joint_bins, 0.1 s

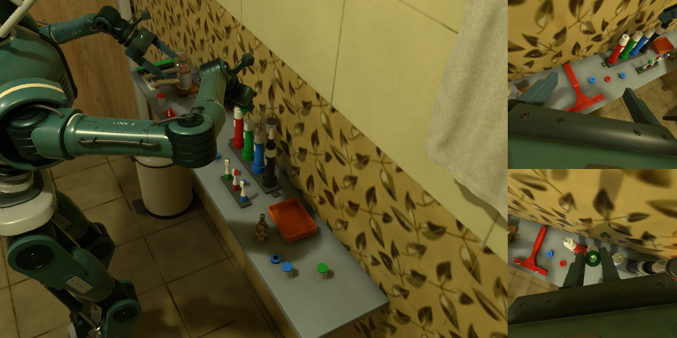R joints 95 42 -100 103 -112 51 43, 567 -107 223, 53 30 -79, 47 -88 -2, 26. L joints 21 57 -21 130 -123 63 12, 460 192 224, 62 -45 -64, -59 -80 -1, 110. Torso joints 456. Camera 48 -1097 1003, 36 65 -67, 88 -48 0

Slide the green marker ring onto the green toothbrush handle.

126 122 129 118 130 126 123 0 128 128 128 128 128 128 128 255 128
